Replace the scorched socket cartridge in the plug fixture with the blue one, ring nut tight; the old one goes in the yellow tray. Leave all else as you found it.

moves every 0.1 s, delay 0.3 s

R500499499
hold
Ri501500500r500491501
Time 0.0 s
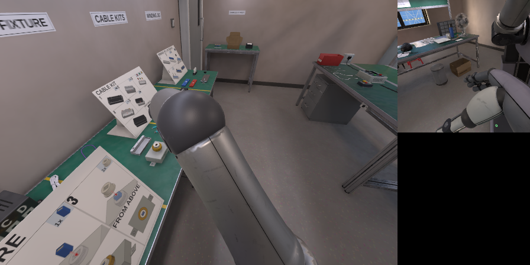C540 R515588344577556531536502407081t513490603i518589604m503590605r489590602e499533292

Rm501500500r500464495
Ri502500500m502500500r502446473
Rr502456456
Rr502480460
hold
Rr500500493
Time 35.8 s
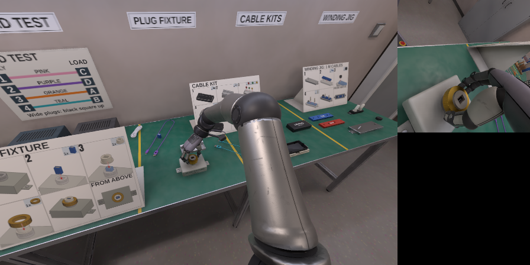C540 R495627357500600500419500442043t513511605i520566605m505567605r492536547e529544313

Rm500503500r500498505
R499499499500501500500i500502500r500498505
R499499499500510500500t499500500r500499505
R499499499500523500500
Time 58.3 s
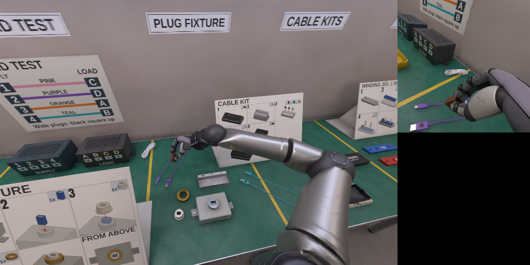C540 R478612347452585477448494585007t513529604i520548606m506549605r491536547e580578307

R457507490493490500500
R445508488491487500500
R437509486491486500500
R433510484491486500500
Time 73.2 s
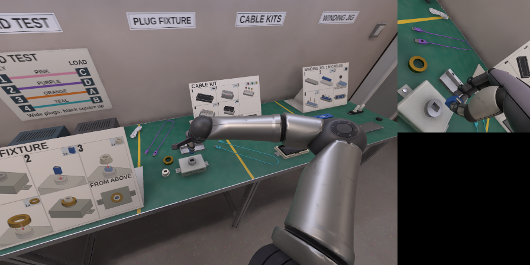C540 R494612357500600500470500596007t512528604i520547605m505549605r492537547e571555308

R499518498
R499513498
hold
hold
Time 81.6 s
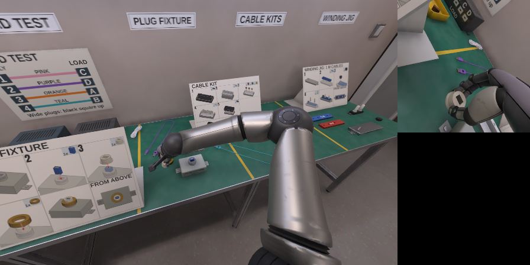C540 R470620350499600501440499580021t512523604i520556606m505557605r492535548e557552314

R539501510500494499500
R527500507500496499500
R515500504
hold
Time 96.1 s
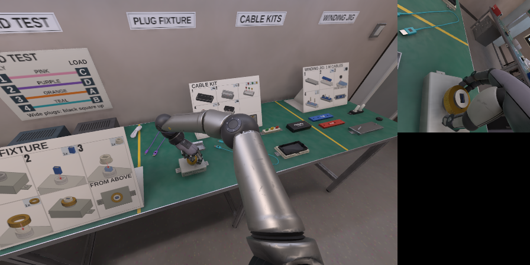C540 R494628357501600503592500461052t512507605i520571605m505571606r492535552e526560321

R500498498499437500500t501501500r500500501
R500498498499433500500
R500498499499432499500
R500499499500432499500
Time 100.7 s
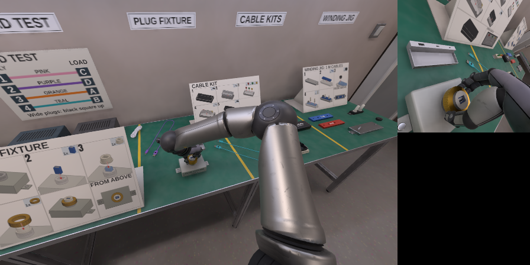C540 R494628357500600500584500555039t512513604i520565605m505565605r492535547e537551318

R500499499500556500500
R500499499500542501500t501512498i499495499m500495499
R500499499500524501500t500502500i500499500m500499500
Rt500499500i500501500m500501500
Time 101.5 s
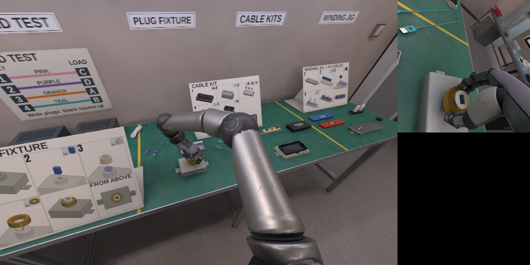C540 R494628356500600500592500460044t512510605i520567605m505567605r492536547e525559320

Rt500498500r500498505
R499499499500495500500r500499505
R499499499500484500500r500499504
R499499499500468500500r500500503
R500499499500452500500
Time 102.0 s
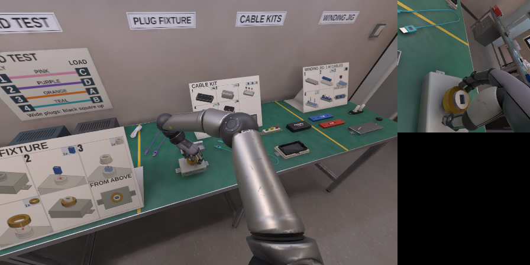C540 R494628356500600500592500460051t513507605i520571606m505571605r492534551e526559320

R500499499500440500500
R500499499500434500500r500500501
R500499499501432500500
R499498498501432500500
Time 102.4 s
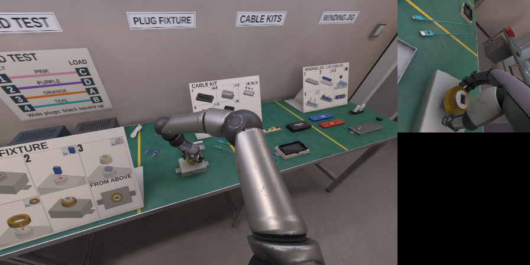C540 R494628357500600500600500500052t513507605i520571606m505571605r492534555e530555319

R499499498501431500500
R499499498500431500500e556501489
R500499499500432499500
R500499499500432500500
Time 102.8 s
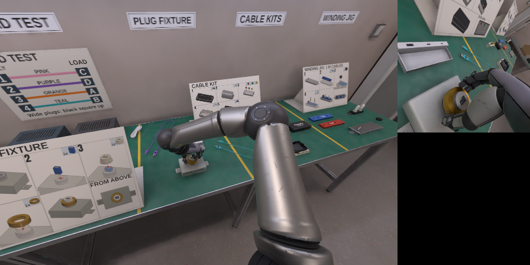C540 R494628357499600500569500573052t513507605i520571606m505571605r492534556e544549316

R499499499500434500500
R499499498500438500500
R500499499500443500500
R500499500501450501500
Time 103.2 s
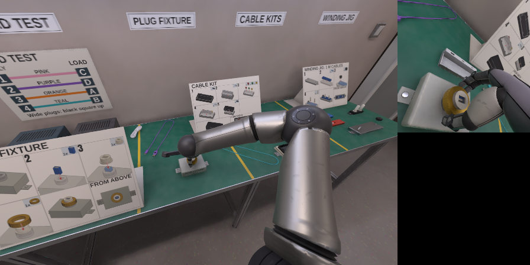C540 R494628357500600499493501600052t513507605i520571606m505571605r492534556e563553311

R499499501501456501500
R499498501501469501500
R499499501501483500500
hold
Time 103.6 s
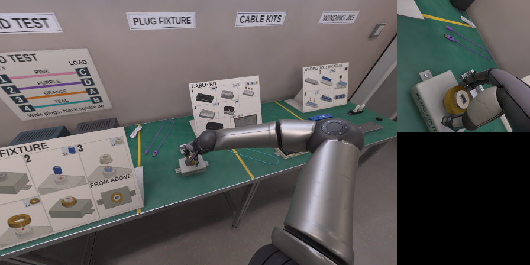C540 R494628356500600499433501574052t513507605i520571606m505571605r492534556e572557308

hold
hold
Rt500501500i500499500m500498500
Rt500510500i500490500m500490500
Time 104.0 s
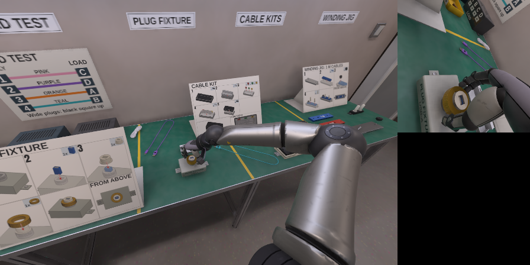C540 R494628357500600500419500558052t513507605i520571606m505571605r492534556e573558308

Rt500512500i500488500m500488500
Rt500504500i500496500m500499500
Rt500506499i499500499m500499499r500500499
Rt501513498i499497499m500495498r500500497
Rt501519497i499493499m500491498
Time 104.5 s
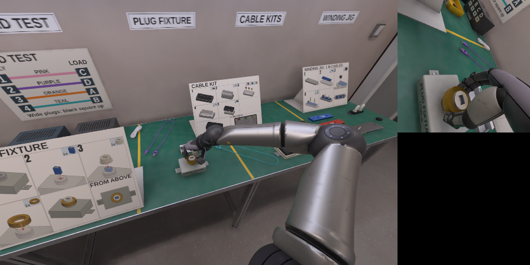C540 R494628357500600500419500558042t513511605i521565606m505566606r492534556e573558308

R500499499500509500500t501517497
R500499499500522500500t501519496i499490498m500489497r500500498
R500500499499537500500r500500498e490488502
R499500499500547500500r500500498
R499499499500556500500r500500498
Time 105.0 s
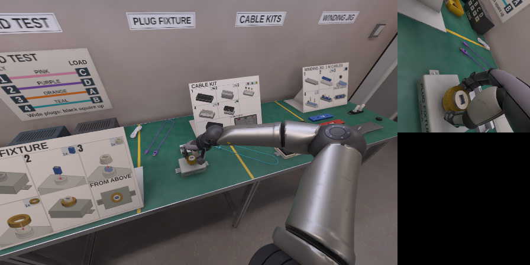C540 R494628357500600500420500560040t513513605i520565605m505565605r492534553e573558308

R499499499501562500500e461486514
R499499499501566500500i499491499r500500498
R499499500501568500500
R500499500501569500500
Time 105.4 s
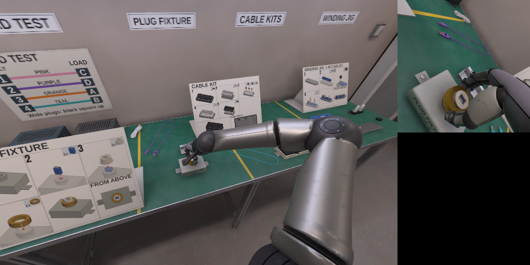C540 R494628356500600499467501594039t513513604i520565605m505565605r492534550e564552310

R500499499500569500500r500501499
R500499499500569500500
R499499499500569500500
R499499499500569500500
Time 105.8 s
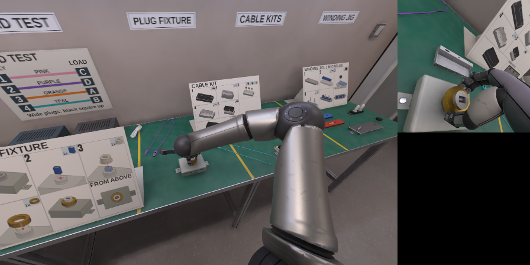C540 R494628357500600500546500589039t512512604i521564605m505564605r492534549e545548315

R499499499500569500500t503520496r500501499
R499499499500565500500
R499499499500555500500
R499499499500541500500t502512499i499495500m500494499
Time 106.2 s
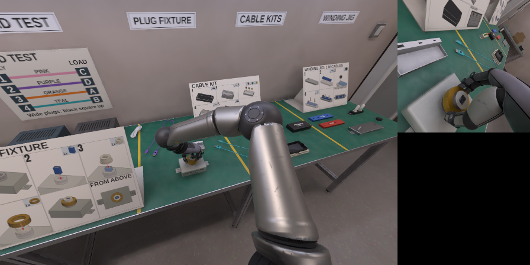C540 R494628357500600500597500526039t512513604i521564605m505565605r492535548e530553318

R499499499500523500500t500502500i500499500m500499500
Rt499498500i500501500m500501500
Rt500497500i500502500m500502500
Rt500496500i500503500m500503500
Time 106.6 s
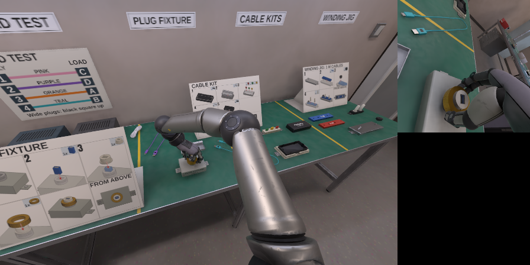C540 R494628356500600500593500464040t512513604i520565606m505565605r492536547e525559320

Rt500496500i500505500m500504500r500499502
R500499499t500497500m500504500r500499504
Rt501499500i499503500m500502500r500499504
R500499499500496500500r500499505
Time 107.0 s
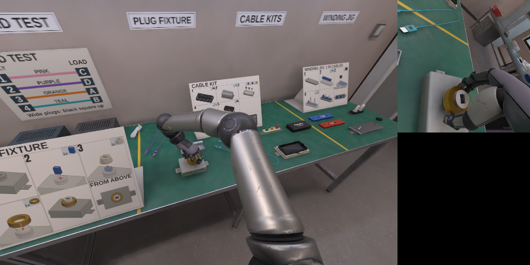C540 R494628357500600500592500460048t512508604i521568606m506569605r492535547e525559320

R500499499500484500500r500499504
R500499499501468500500r500500504
R500499499501451500500r500500502
R500499499500440500500
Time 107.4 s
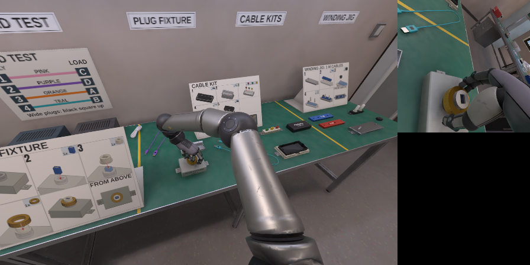C540 R494628356500600500594500465051t512507604i520571606m506571605r492534553e525559320

R500499499500434500500
R499498499500432500500
R499499498500432500500
R499498498500432500500
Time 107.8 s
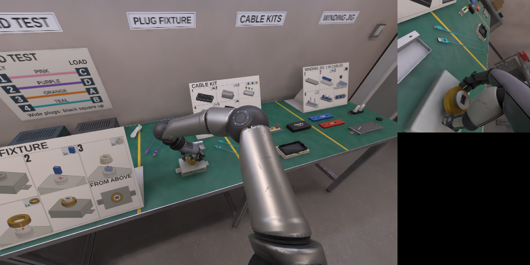C540 R494628357500600500596500530051t513507604i520571606m506571605r492534555e532552318

R500499498500432500500
R500499498500432500500
R499499498500431500500e561515486
R499499499501433500500
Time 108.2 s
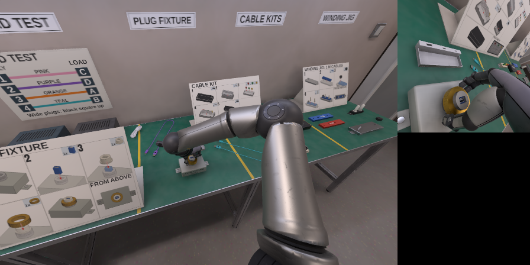C540 R494628357500600500543500590051t513507604i520571606m506571605r492534555e548548315

R499499499501438500500
R500500500500444500500
R500499500500450501500
R499499501500456501500
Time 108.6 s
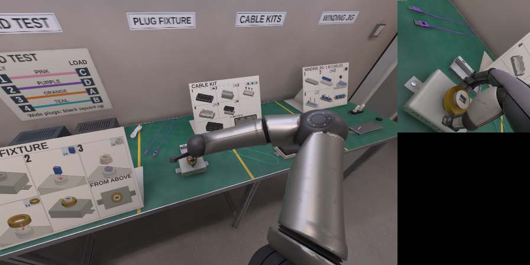C540 R494628356500600500465500594051t513507604i520571606m506571605r492534555e566553310

R499498501501469501500
hold
R500499500501494500500
hold
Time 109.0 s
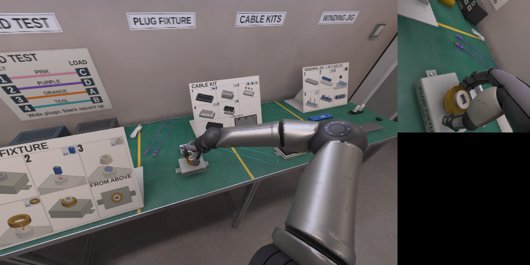C540 R494628356500600500422500562051t513507604i520571606m506571605r492534555e572557308

hold
Rt500502500i500499500m500498500
Rt500510500i500491500m500490500
Rt500512500i500489500m500489500
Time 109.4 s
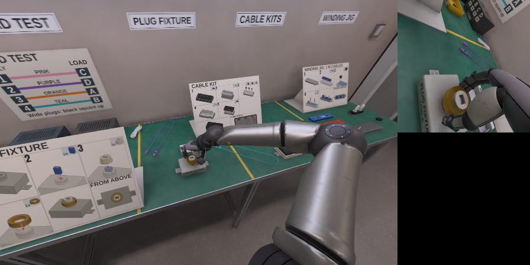C540 R494628357500600500419499558051t513507604i520571606m506571605r492534555e573558308

R499499499t500502500i500500499m500499500
Rt501506499i500499499m500498498r500500499
Rt501514498i499496499m500495498r500500497
Rt502519496i499492499m499492497
R499499499500509500500
R499499499500521500500t502519496i499490499m500490498r500500498
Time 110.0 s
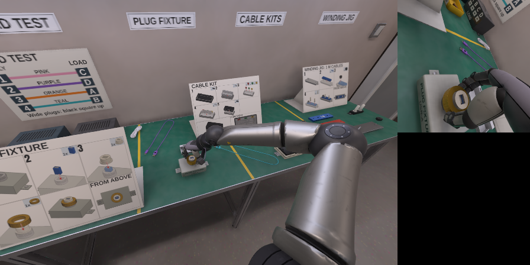C540 R494628357500600500419500558041t513512605i520567605m506566605r492534555e573558308

R499500499500536499500r500500498e488484501
R499500499500548500500r500500498
R499499499500556500500r500500498
R499499500501562501500
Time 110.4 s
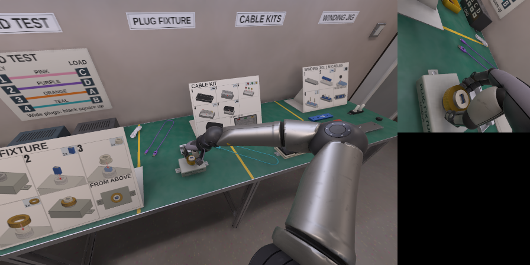C540 R494628356500600500424500565039t513514604i520566605m505565605r492534552e571555307

R499499500501566500500r500500498e450486516
R499499500501569500500
R499499500500570500500
R499500500500570500500r500501499
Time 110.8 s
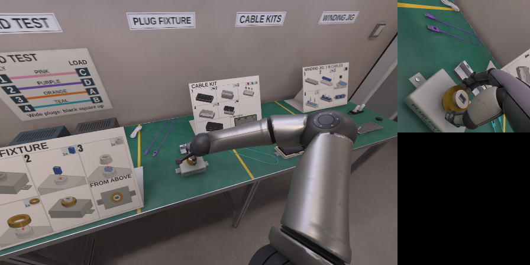C540 R494628357500600500486500599039t512514604i520566605m506565605r492534549e559549311

R499500499500569500500
R499499499500569500500
R499499499499569500500
R499499499499569500500i500493499r499501499
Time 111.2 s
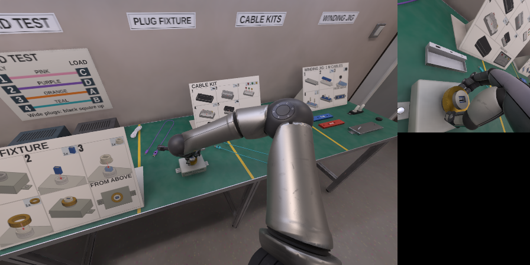C540 R494628357499600500563500577039t512513604i520564605m506564605r492534548e540548316

R499500499499565500500
R499499499500556500500
R499499499500542500500t502512499i499495500m500495499
R500499499500524501500t500502500i499499500m500499500
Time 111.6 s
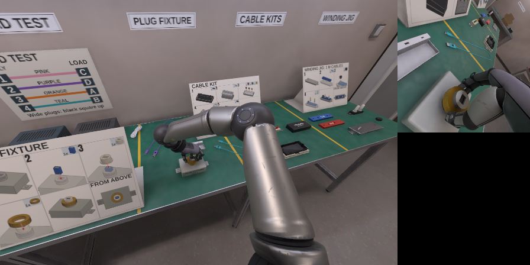C540 R494628357500600500599500517039t511513604i520565605m506564605r492535547e529552318

R500499499499511501500t500499500i500501500m500501500
Rt500497500i500502500m500502500
Rt501497500i500503500m500503500
Rt501495500i500505500m500505500r501499502
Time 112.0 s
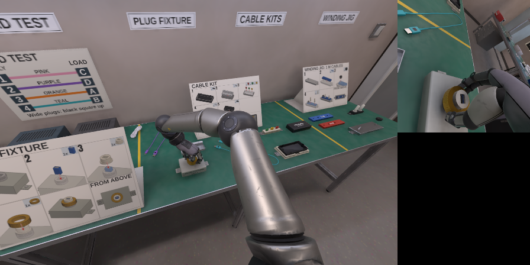C540 R494628356500600501592500461041t510512604i520566606m506566605r491536547e524558320

R499500499t501497500r501499504
Rt501498500r500499504
R499499499501495500500t501500500r500499505
R500499499501483500500r500499505
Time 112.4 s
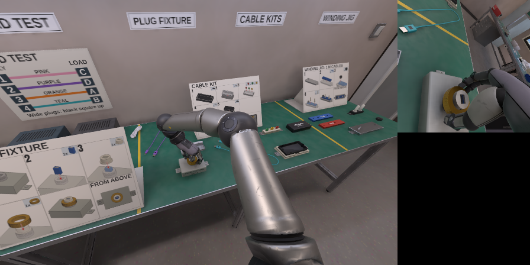C540 R494628356500600500592500460049t511508604i520570605m506570605r492535548e524559320

R500499499500468500500
R500499499500452500500
R500499499500440500500r500500501
R500498499500434500500
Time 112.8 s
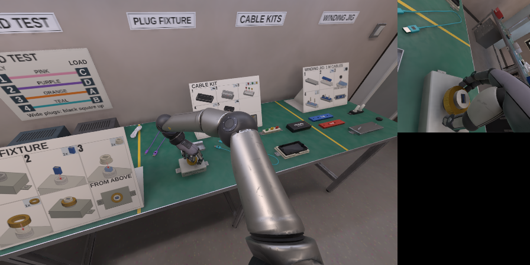C540 R494629357500600500595500470052t512507604i520571605m506571605r492534554e525557319

R499498498500432500500
R499499498501432500500
R499499498501431500500
R499499498500431500500
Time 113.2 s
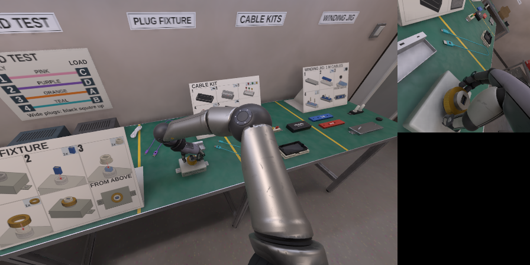C540 R494629357500600500592500539052t512507604i520571605m506571605r492534555e534550317

R499499498500432500500
R500499499500432500500
R500499499501434500500e556518485
R500499499501439500500
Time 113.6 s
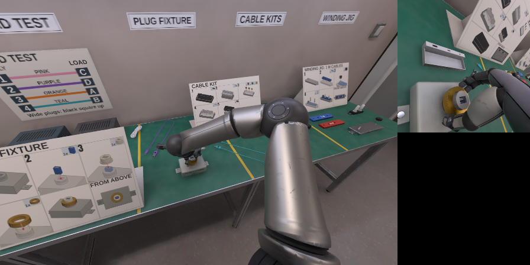C540 R494629357500600500533500594052t512507604i520571605m506571605r492534555e552548313

R499500499500445500500
R499499500500451500500
R499499501501456500500
R499498501501468501500
